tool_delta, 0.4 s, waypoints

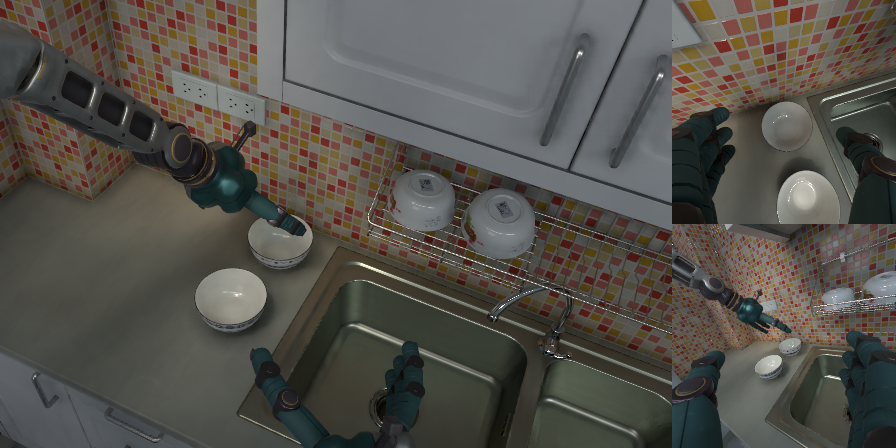R 70 858 533, -19 8 98, 95 27 17, 202, tips 0 -119 232, 37 116 235, 0 116 235, -37 116 235. L -87 947 985, 42 78 46, 75 -1 -66, 182, tips 0 107 232, 37 -104 234, 0 -104 234, -37 -104 234. Camera 1156, 6 71 70, 100 -8 0

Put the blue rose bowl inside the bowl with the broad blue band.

R500500500500500500500 L480515580503497498501t500500500i500500500m500500500r500500500
